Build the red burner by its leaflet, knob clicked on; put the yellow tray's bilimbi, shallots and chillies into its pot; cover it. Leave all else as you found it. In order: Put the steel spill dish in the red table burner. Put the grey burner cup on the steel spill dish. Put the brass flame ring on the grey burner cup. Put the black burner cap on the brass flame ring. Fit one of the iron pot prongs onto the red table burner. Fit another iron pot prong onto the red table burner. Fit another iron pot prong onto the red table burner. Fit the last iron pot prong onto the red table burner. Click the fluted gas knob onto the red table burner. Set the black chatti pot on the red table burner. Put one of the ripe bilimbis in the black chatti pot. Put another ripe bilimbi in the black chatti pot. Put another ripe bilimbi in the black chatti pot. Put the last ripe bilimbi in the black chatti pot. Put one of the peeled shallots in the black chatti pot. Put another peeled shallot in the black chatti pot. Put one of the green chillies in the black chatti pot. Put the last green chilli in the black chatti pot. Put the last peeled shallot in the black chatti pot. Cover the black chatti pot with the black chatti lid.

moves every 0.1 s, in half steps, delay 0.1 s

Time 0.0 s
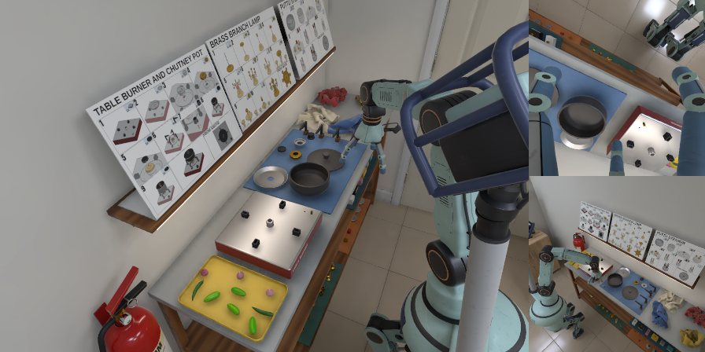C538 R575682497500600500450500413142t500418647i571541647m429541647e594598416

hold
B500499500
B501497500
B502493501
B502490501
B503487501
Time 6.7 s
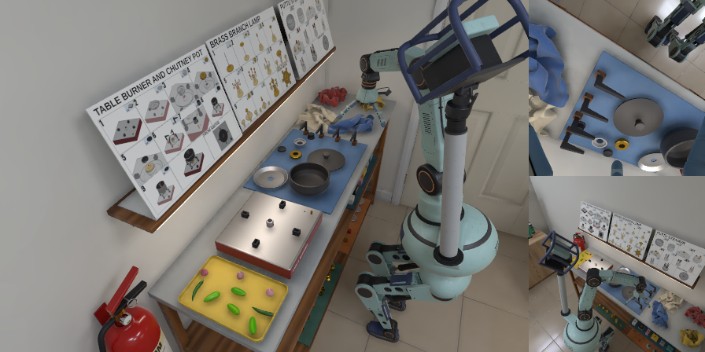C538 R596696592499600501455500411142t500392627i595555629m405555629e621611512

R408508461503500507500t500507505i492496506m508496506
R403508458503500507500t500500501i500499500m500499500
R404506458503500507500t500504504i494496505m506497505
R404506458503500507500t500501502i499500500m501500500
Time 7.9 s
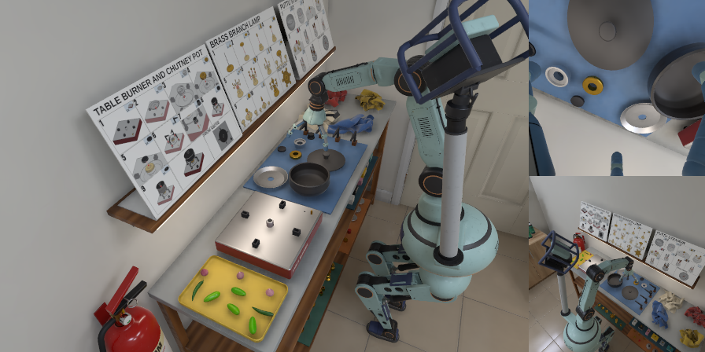C538 R532701563487599507454501411142t500402636i584549636m416549637e609614510

R403508458503500507500t500505503i494497504m507496504
R404508460503500507500t500512506i485491507m516491507
R408512461504500511500t500499500i499499501m502499501
R414518462505500513500t500507504i488493506m512493506
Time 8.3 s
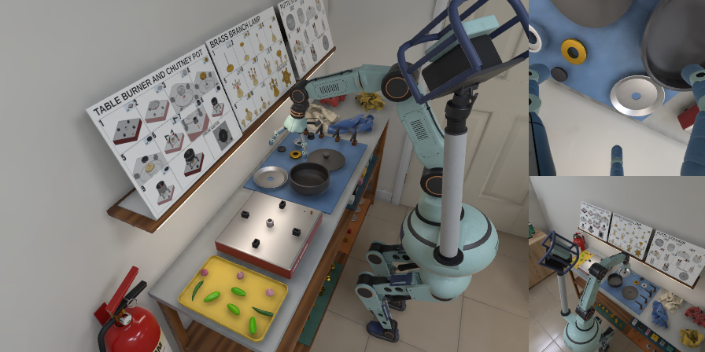C538 R511702554483598510455501411142t500411641i574543642m427542643e599619512

R429534467505500513500t500495498i508505497m491505496
R440556473506500511500t500497499
R450574477504500509500t500495498
R455582481501500504500
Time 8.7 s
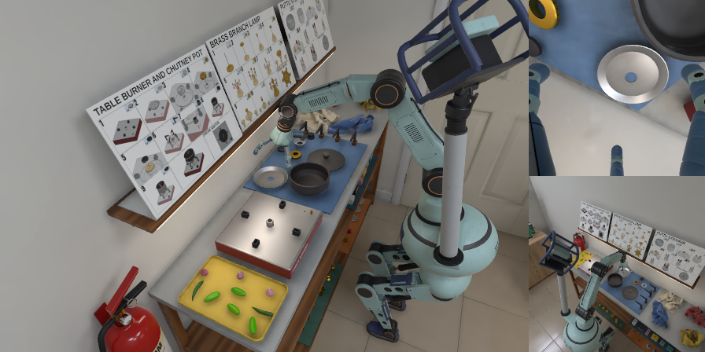C538 R496712547475596514454501411142t500407640i579546641m422545641e590624511

R466574485496500497500
R479560492495498493500
R491534496497498493500
R498512500498500498500
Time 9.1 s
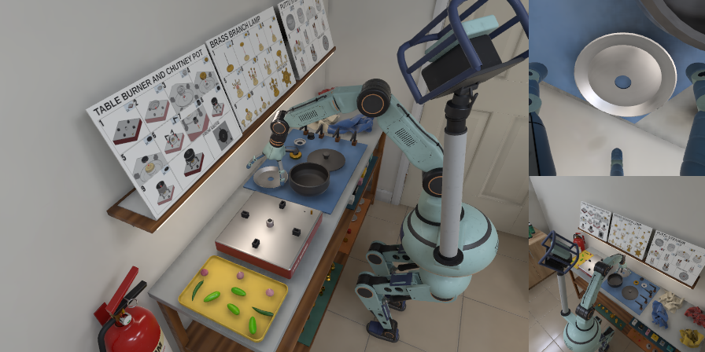C538 R489726544478597512455500411142t500406640i581547640m419547640e581632513

R500502500
hold
R500502500
R500514498497500493500
R503526496493500486500
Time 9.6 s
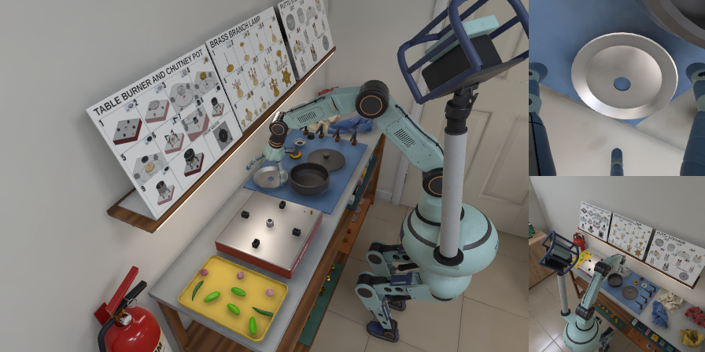C538 R489727544478597511455500411142t500406640i581547640m419547640e579633513

R500528498491500484500
R498522502491500484500
R498514502493500486500
R500512500494500489500t500502502i498499501
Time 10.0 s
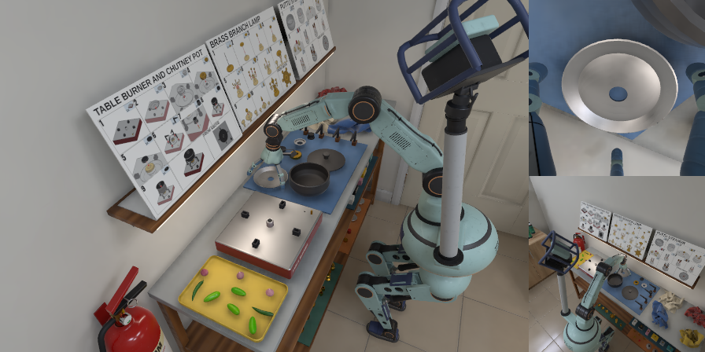C538 R489732543489599506455500411142t500406640i581547640m419547640e574640515

R500512500494500489500t500502501m501499501
R500512502494500489500
R500508502496500491500
hold
